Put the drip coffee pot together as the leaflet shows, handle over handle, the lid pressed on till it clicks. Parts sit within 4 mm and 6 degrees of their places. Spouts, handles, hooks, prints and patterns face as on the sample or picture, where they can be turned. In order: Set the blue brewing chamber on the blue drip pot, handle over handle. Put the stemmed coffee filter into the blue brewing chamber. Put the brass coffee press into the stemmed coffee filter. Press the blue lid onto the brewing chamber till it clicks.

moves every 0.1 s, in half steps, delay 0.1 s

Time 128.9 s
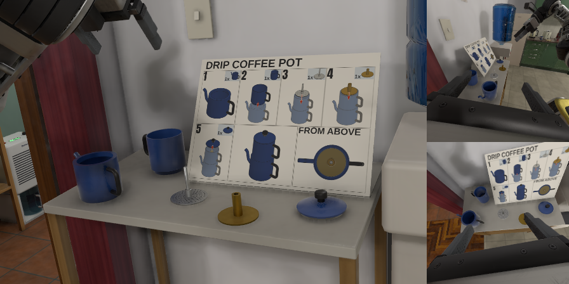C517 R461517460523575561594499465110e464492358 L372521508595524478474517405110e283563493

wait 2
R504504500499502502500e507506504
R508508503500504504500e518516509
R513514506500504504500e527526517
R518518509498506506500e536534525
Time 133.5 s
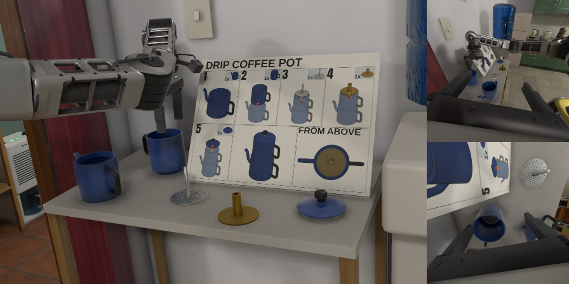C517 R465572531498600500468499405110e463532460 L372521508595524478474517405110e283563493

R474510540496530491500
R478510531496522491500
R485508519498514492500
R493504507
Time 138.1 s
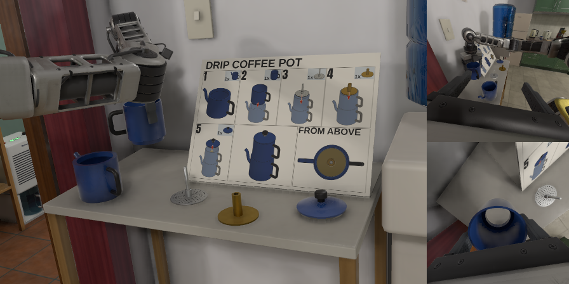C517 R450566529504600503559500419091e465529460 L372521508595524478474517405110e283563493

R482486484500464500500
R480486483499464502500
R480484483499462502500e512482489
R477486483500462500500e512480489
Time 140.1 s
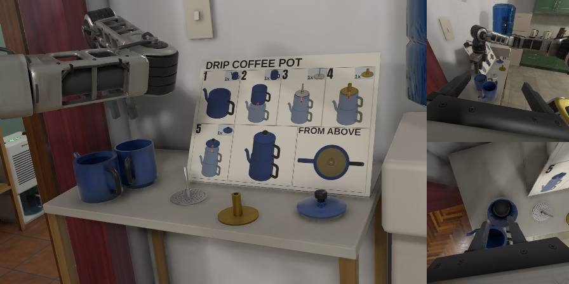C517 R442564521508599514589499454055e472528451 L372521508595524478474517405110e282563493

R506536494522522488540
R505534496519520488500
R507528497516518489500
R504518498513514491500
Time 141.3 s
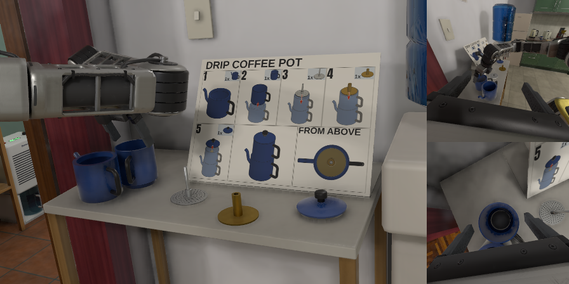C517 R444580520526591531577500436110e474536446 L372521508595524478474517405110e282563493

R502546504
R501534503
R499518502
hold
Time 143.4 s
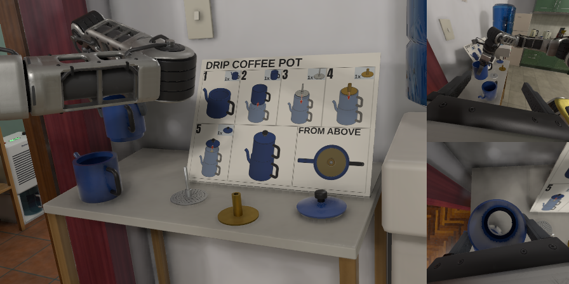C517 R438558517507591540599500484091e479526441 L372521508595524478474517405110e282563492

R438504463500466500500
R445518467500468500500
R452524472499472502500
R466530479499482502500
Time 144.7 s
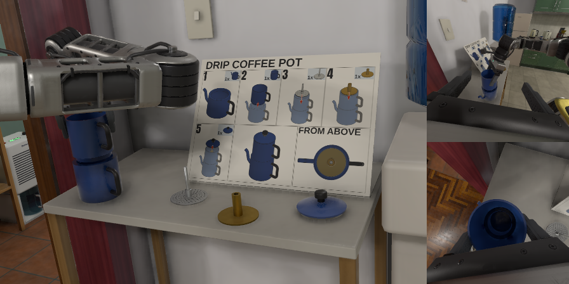C517 R423567508495591540599500512091e480530439 L372521508595524478474517405110e283563493

R500516500
R500514500
hold
hold
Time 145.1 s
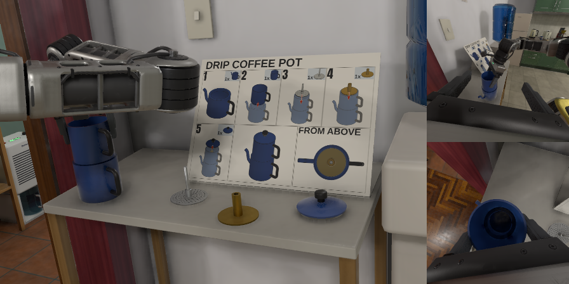C517 R423570508495591540599500512091e480531439 L372521508595524478474517405110e282563493

hold
R500500500500500500519
hold
hold
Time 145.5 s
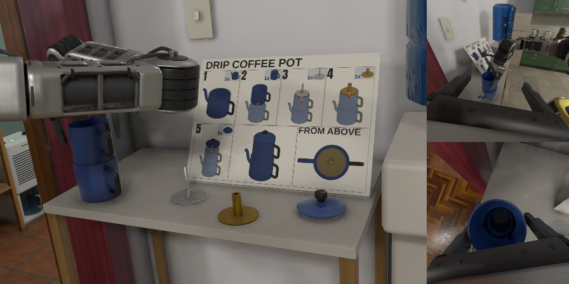C517 R423570508495591540599500512110e480531439 L372521508595524478474517405110e282563493

hold
R500486500
R500460500
R508436498500504500500
R524422492500510500500
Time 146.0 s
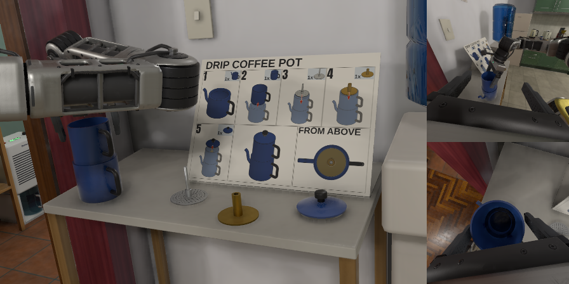C517 R423564508495591540599500512110e480528440 L372521508595524478474517405110e283563493

R550432482500518500460
R577458473500526500460
R593488469500532500460
R597514467500536500500
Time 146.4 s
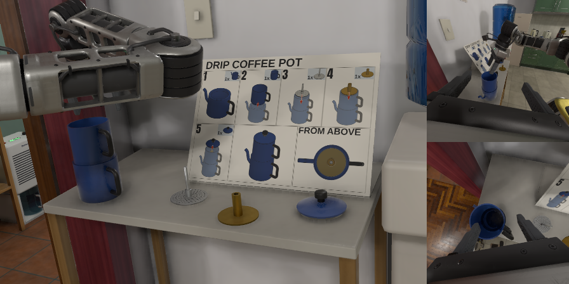C517 R436552503501591541600500496057e485524430 L372521508595524478474517405110e283563493

R591536468498536499500
R585552471498532499500
R581564473500532500500
R577568476500532500500
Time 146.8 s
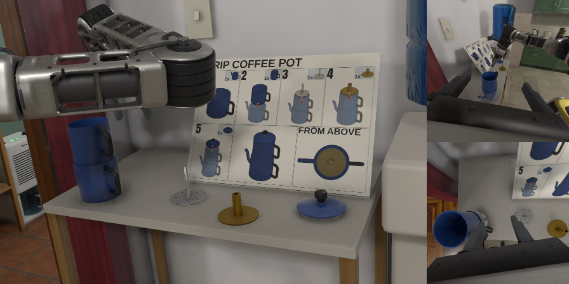C517 R456561497512591539596500470055e488526414 L372521508595524478474517405110e283563493

R572568477500532500500
R566564478500530500500
R555556481500524500500
R537540486501518498500
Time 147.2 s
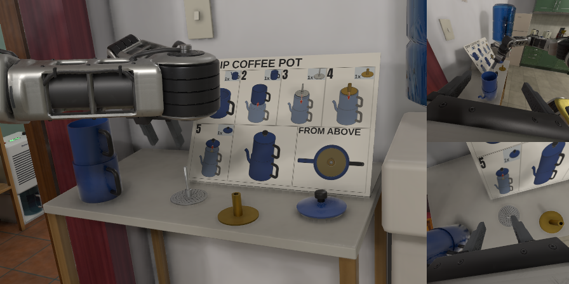C517 R471575491520592535586501449055e488527405 L372521508595524478474517405110e282563493

R521524492499512497500
hold
hold
R500500500
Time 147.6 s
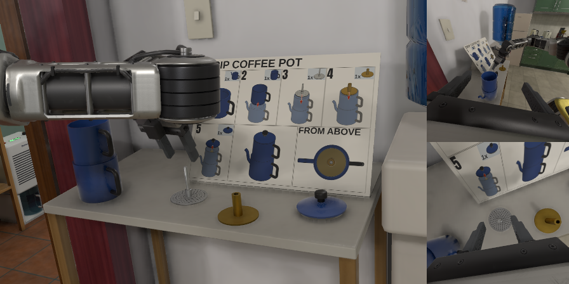C517 R475580490523591533582500443055e488527404 L372521508595524478474517405110e282563493

hold
R502514501
R502538504
R503552507502500501477e499504509
R504550505e500504504
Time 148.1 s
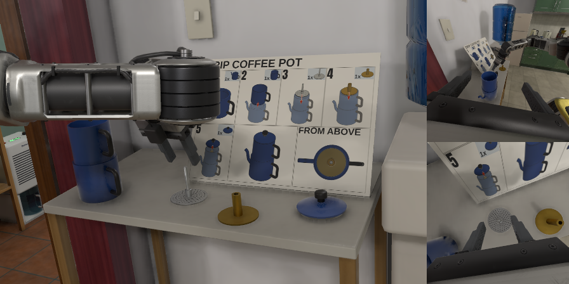C517 R475585490523591533582500443055e488528405 L372521508595524478474517405110e283563493

R503534502500500500500
R500516500
hold
hold
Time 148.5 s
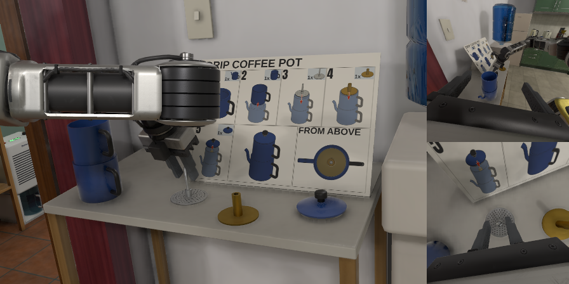C517 R476591491523591534582500443032e488529406 L372521508595524478474517405110e282563492

R500500500500500500468
hold
hold
hold
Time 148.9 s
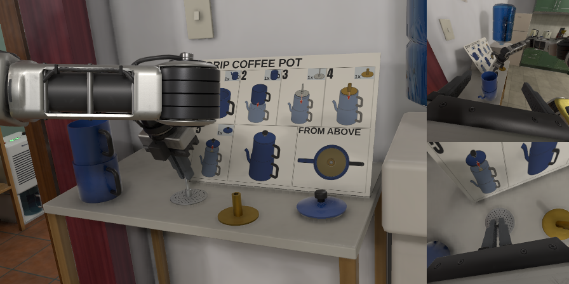C517 R476591491523591534582500443006e488529406 L372521508595524478474517405110e282563492

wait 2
R497486501
R494462501500498500500
R486436508500494500500
R473420513500490500500
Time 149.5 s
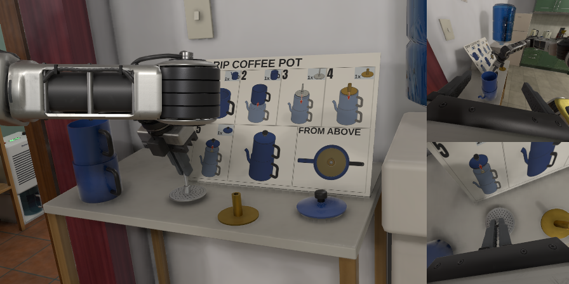C517 R475586491523591534583500444006e488528406 L372521508595524478474517405110e282563493

R461412516500486500500
R455412519500484500500
R452414519500484500500
R449416520499486502500
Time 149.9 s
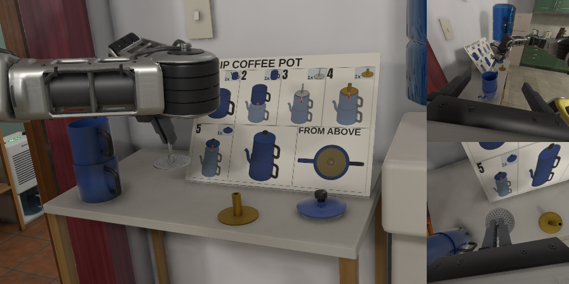C517 R466567495519591536588500453006e488526412 L372521508595524478474517405110e282563492

R447418521500486500500
R444420521500486500500e490474560
R437426521500486500500
R428436523500486500500
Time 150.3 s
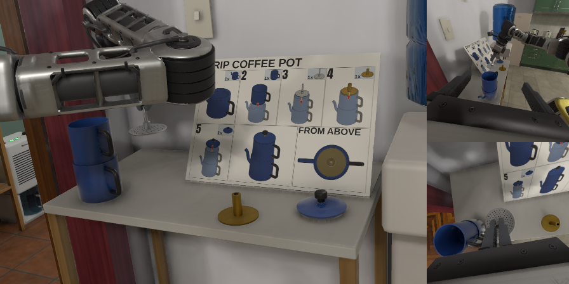C517 R454549500515591538593500463006e486521425 L372521508595524478474517405110e283564493

R418454524500484500500
R409474523500482500500
R408496522500484500500
R413512521500486500500
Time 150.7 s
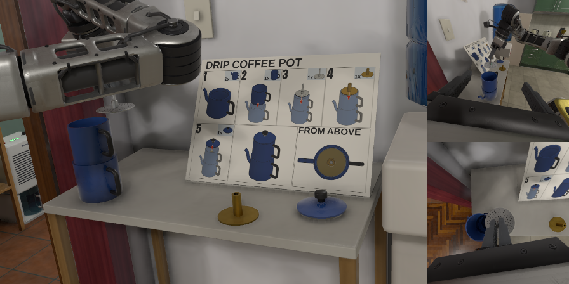C517 R436540505511591539597500475006e479518441 L372521508595524478474517405110e283564493

R435522516500488500500
R461528509
R482524503501498503500
hold
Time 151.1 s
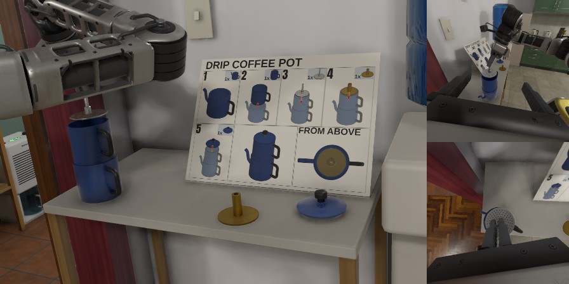C517 R424544507508591540598499481006e476519447 L372521508595524478474517405110e283564493

R500502500
hold
hold
R502504501
R502508501
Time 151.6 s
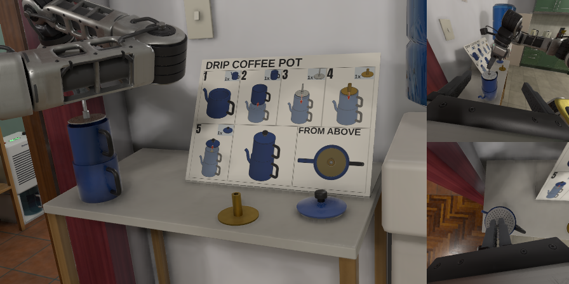C517 R424546508507591540598500481006e476520447 L372521508595524478474517405110e283564493

R500516500
R500524500
R500538500
R500550500
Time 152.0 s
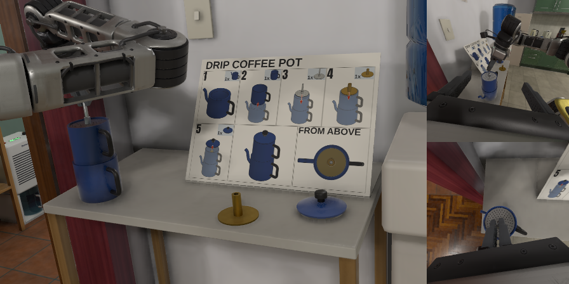C517 R424551508507591540598500481006e476523446 L372521508595524478474517405110e283564493

R500560500
R500562500
R500552500
R500538500
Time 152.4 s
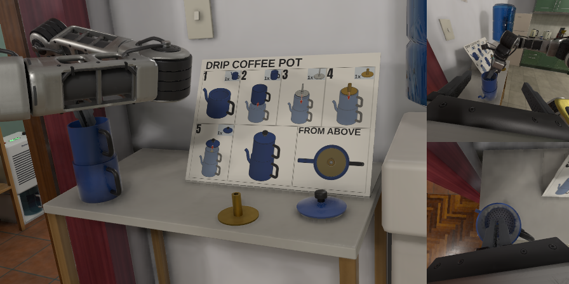C517 R424564508507591540598500481006e477529445 L372521508595524478474517405110e283564493

R500524500
R500514500
R500506500
R500502500
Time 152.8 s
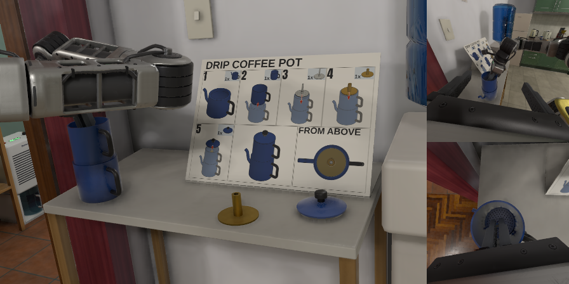C517 R424568508507591540598500481006e477531444 L372521508595524478474517405110e283564493

hold
hold
R500502500500498500518
hold
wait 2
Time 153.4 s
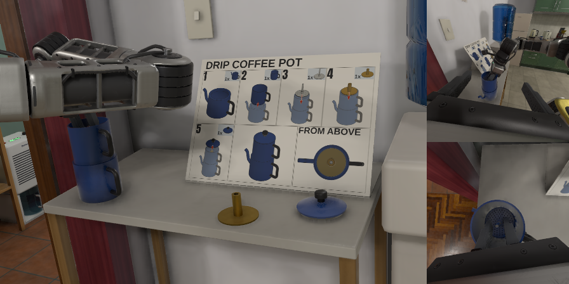C517 R424568508507591540598500482024e477531444 L372521508595524478474517405110e283564493

R500482500
R500454500
R514434492500504500500e508464495
R537430479500512500500
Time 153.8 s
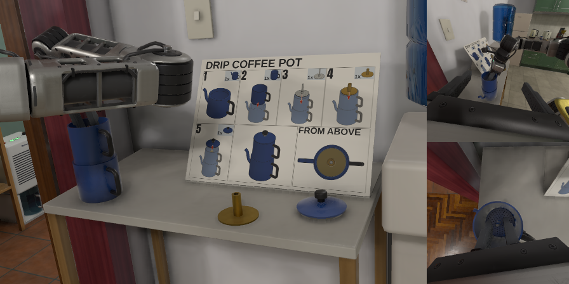C517 R424561508507591540598500482024e478526444 L372521508595524478474517405110e283564493

R566448464500518500536
R585478452500522500500
R594506449500524500500
R595524447500526500500
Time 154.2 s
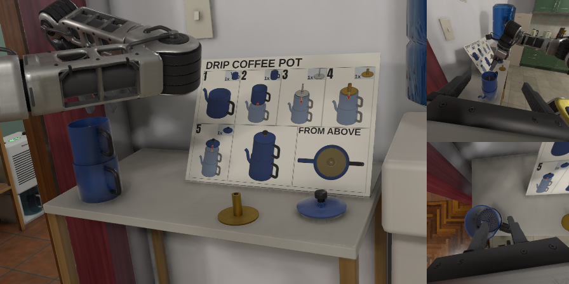C517 R439553499513591539595500468060e485524429 L372521508595524478474517405110e283564493

R593534448500524500500
R588540447498524499500
R588546447498524499500
R587548449500524500500
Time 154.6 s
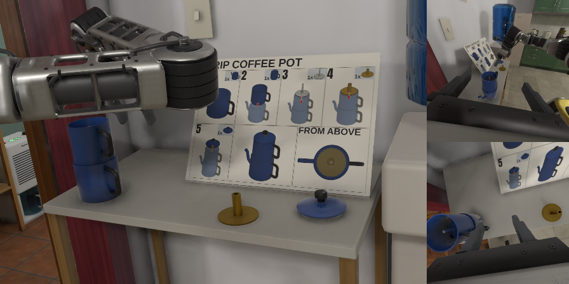C517 R459561487520591536587500451060e488524407 L372521508595524478474517405110e283564493

R585548448500524500500
R585550448500524500500
R585552448500524500500
R586550450500524500500
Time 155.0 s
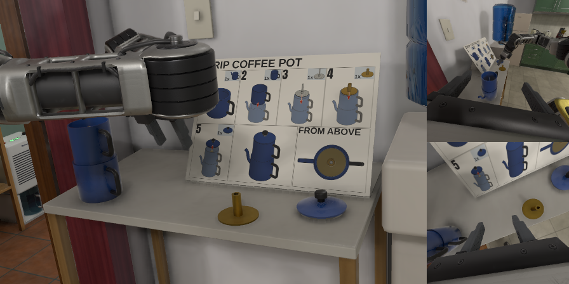C517 R478572476526591532577501436060e486521388 L372521508595524478474517405110e283564493

R582550450498522499500
R578548452498522499500
R564540460500520500500
R547530471500514500500
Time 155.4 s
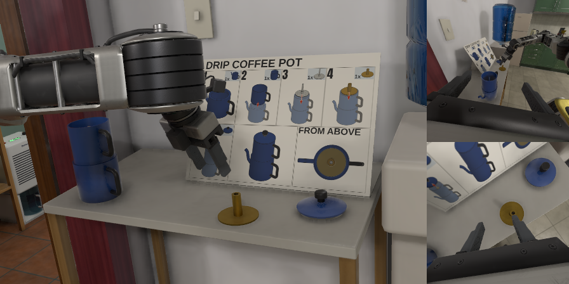C517 R495582465531592526565500424060e484517380 L372521508595524478474517405110e283564493

R528518482500508500500
hold
R503500499
R500500500
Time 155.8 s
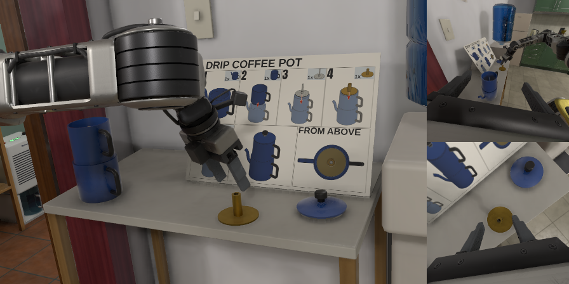C517 R500586462532592525561501421060e483516378 L372521508595524478474517405110e283564493

hold
R502514501
R505538503
R504552505500500500482
R504548505
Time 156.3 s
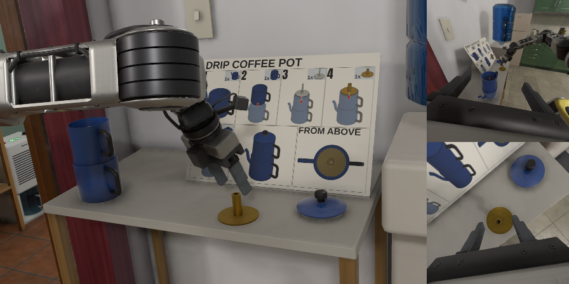C517 R501589462532591525561500421060e484517380 L372521508595524478474517405110e283564493

R503532502
R502514501
hold
hold
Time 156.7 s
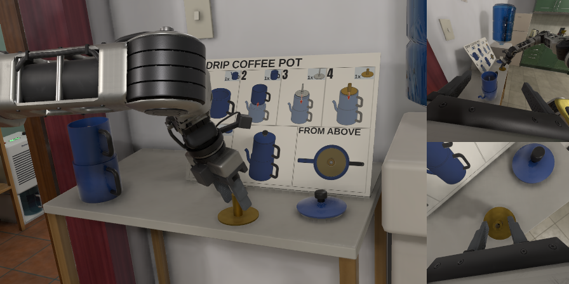C517 R502597463532591525561500421042e485519382 L372521508595524478474517405110e283564493

R500500500500500500460
R500500500500500500460
R500500500500500500467
hold
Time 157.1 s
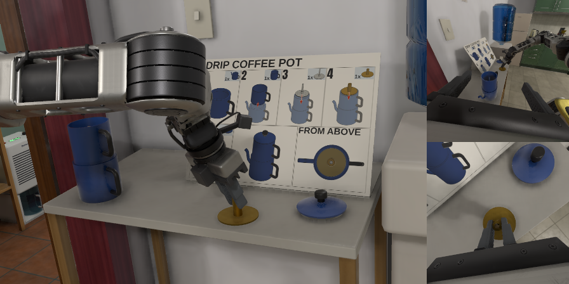C517 R502597463532591525561500421017e485519382 L372521508595524478474517405110e283564493

R496486502
R492462505500498500500
R477440514501492498500
R455430526501486498500
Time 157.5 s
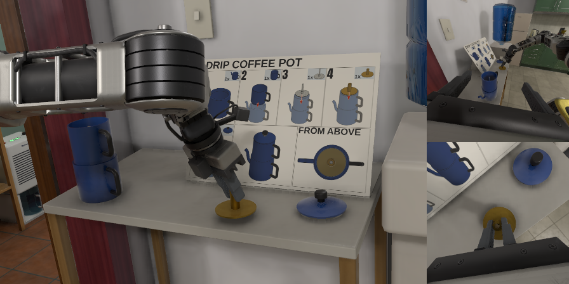C517 R499590464531591526563500422017e484518381 L372521508595524478474517405110e283564493

R439428537500482500500
R431434541500478500500
R428438542500478500500
R427440544500478500500
